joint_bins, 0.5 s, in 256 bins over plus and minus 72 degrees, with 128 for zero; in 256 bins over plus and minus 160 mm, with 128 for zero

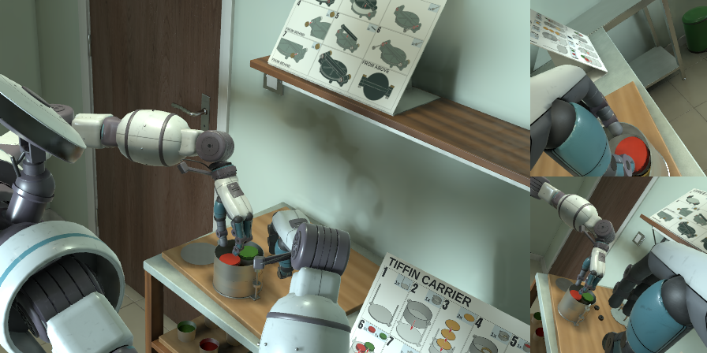R joints 41 60 23 131 108 -78 -13, 494 -291 1225, 22 36 -91, 47 77 42, 33, tips 22 31 153, 34 84 154, 9 85 154. L joints 105 48 -80 105 108 -63 -36, 654 72 1005, -7 -3 -100, -3 100 -2, 16, tips 22 -32 153, 23 -84 155, 9 -54 93. Torso joints 457. Base. Camera -379 -1217 2075, 58 66 -47, 77 -63 7

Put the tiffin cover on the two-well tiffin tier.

128 128 128 128 128 128 128 71 128 128 128 128 128 128 128 128 128 129 128 128 128 128 128 128 40 128 128 128 128 128 128 128 128 128 127 128 128 128
